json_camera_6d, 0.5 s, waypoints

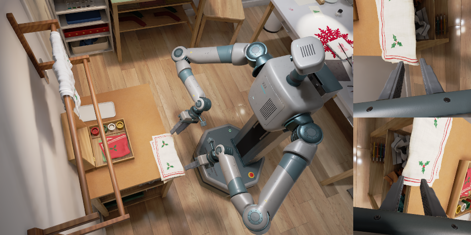R -8 85 1537, -58 60 55, -71 -5 -70, 37. L 72 274 1438, -61 41 67, 73 -3 68, 36. Base. Camera 1448, 13 -46 -88
{"right": {"position": [-0.008, 0.085, 1.537], "rotation": [0.391, 0.796, -0.462, -0.713, -0.055, -0.699], "gripper": 0.037}, "left": {"position": [0.072, 0.274, 1.438], "rotation": [-0.303, -0.910, 0.282, 0.730, -0.031, 0.683], "gripper": 0.036}, "base": [0.000, 0.000, 0.000]}

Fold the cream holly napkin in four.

{"right": {"position": [0.010, 0.083, 1.536], "rotation": [0.431, 0.806, -0.405, -0.588, -0.089, -0.804], "gripper": 0.045}, "left": {"position": [0.066, 0.302, 1.403], "rotation": [-0.613, -0.784, -0.099, 0.638, -0.566, 0.522], "gripper": 0.046}, "base": [0.000, 0.000, 0.000]}
